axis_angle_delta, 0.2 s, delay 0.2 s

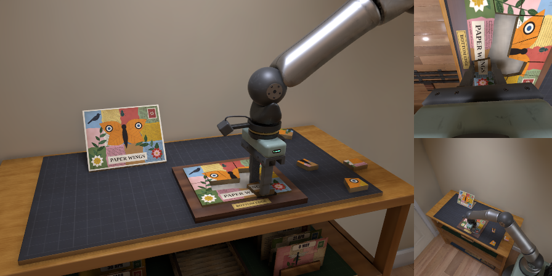R 623 -64 46, 0 0 -100, 6 -100 0, 39. Base. Camera 942 545 449, -28 -87 -40, -95 30 1

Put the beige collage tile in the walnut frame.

position: -0.1 0.7 -0.5; gripper: 3.6
